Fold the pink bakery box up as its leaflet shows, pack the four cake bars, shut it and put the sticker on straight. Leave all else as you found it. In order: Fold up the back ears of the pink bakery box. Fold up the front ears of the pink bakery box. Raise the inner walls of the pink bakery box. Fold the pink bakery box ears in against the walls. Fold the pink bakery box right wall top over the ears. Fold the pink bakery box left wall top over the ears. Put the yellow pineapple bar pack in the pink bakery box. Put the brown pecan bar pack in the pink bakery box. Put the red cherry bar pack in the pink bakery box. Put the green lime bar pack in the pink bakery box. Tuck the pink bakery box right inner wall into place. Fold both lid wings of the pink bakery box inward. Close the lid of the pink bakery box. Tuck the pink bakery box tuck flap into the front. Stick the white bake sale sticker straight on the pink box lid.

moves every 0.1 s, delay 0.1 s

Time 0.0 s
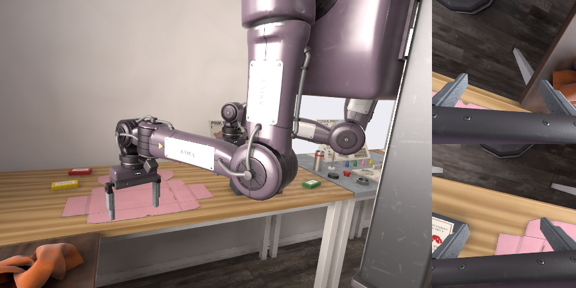C514 R516577467500600500423500436110e598532428 L450587404500600500423500436110e523533349

R501499500 L501499500
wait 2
Le501500504
hold
Le500500506
L502499499
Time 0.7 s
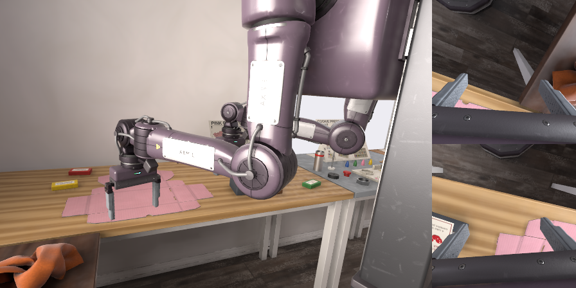C514 R516577467500600500423500436110e598532428 L450587404500600500423500436110e523533351

L505490498497494505500e497500490
L509477496494486511500e491499472
L514466493491479515500
L519460493490475518500
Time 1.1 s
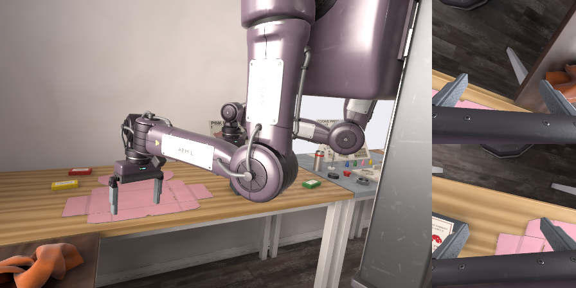C514 R516577467500600500423500436110e598532428 L452580402489599492434487426110e519532339

L519465493490478517500
R501500500 L514473494492482513500
L508484497496489508500
L503494499
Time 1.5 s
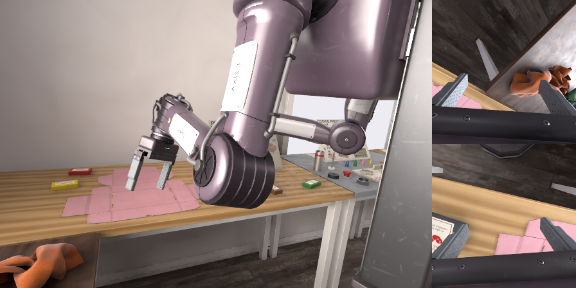C514 R516577466500600500423500436110e598532428 L459566400472592474464465414110e505528330

hold
hold
hold
L501499500
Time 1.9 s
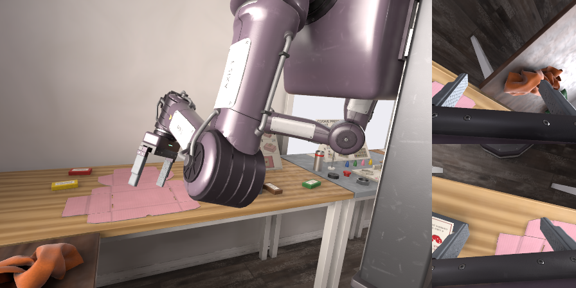C514 R516577466500600500423500436110e598532428 L459566400472592473466464413110e505528330

hold
L502498501
hold
hold
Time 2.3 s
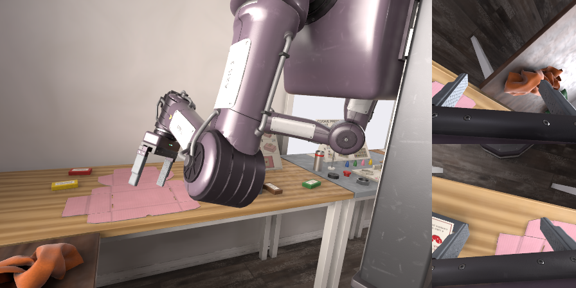C514 R516577467500600500423500436110e598532428 L460565400472592473465464413110e505528330

hold
L498489495500501508460
L494478489501502516460
L492470485502504522460
L492466484503505524500
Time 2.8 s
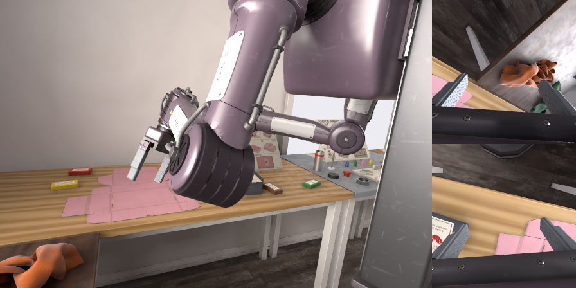C514 R516577467500600500423500436110e598532428 L458559397456586475470459414110e493520320

L493469486502504521500
L496477490501503516500
L498487495501501509500
L500495498500500502460
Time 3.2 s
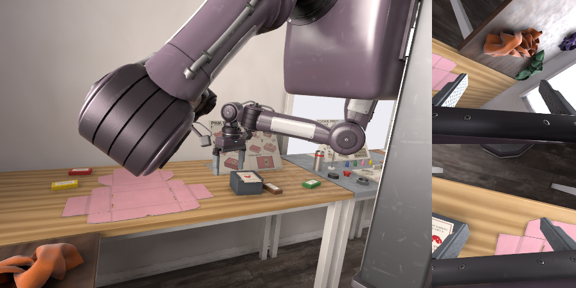C514 R516577466500600500423500436110e598532428 L455547391432570480477454414097e479507313

L502499500500500500460
L502500500500500500460
L501499499500500500460
L501499499500500500460
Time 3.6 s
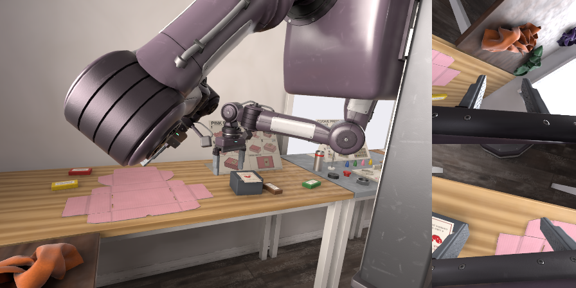C514 R516577466500600500423500436110e598532428 L454547391431570480478454414040e479507313

L502499500500500500467
hold
hold
hold
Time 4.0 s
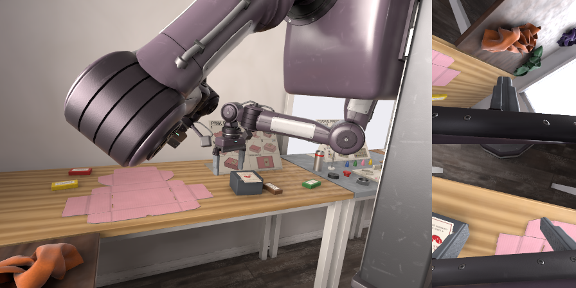C514 R516577466500600500423500436110e598532428 L455547391431570480478454414000e479507313

hold
hold
L502499499
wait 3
B503501500
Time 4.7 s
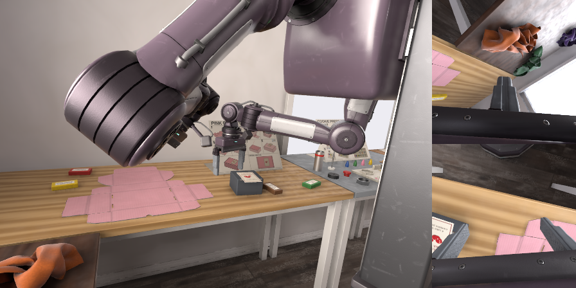C514 R516577466500600500423500436110e598532428 L455547391431570480478454414000e479507313

B511503500
L500500500 B522505499
B533507499
B540509499
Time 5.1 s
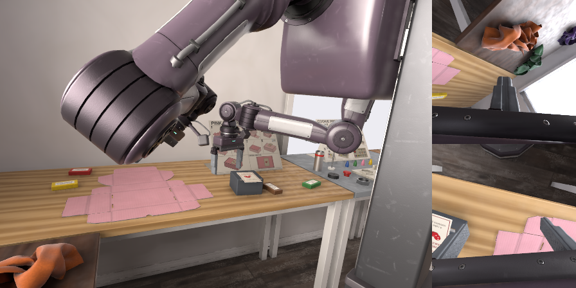C514 R512577470500600500423500437110e590532434 L450547395431570481478454414000e472507319

B544511499
B545511499
B543510499
B537508499
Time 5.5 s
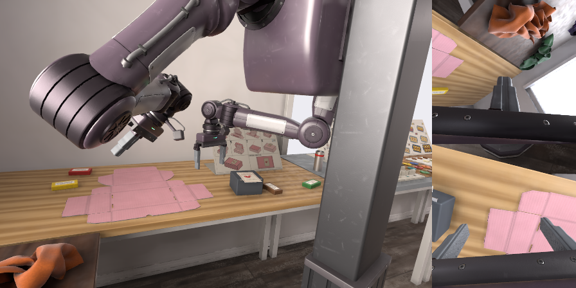C514 R494578484500600500423500437110e574532446 L432547409432570481477454414000e456507331

B528506499
B517504500
hold
hold
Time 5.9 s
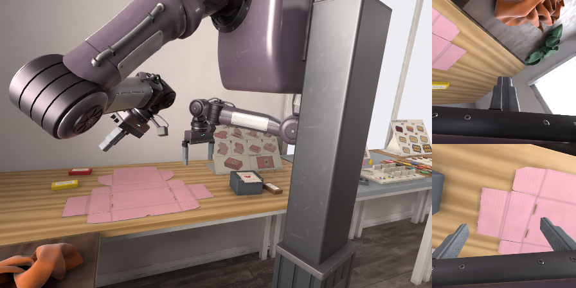C514 R486578491500600500422500437110e568532451 L424547416432570481477454414000e448507336

hold
hold
hold
hold
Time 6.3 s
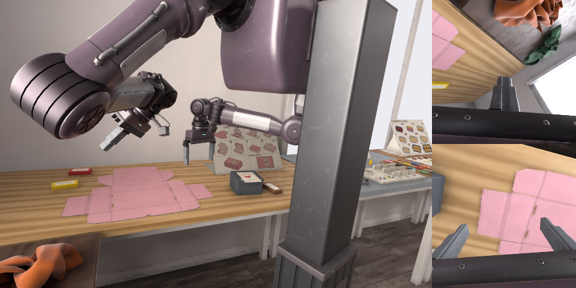C514 R487577489500600500422500437110e568532451 L425547414431570481477454414000e449507337

hold
hold
hold
hold
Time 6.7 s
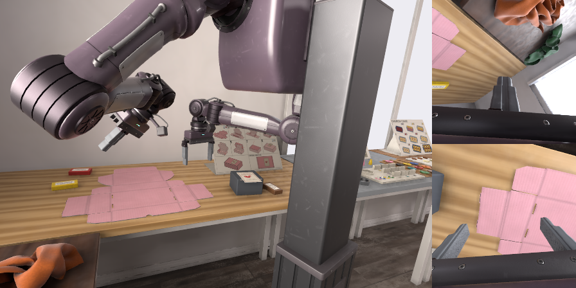C514 R486577490500600500423500437110e568532451 L424547415431570481477454414000e449507336

B500499501
B503491508
B507478521
B511465534
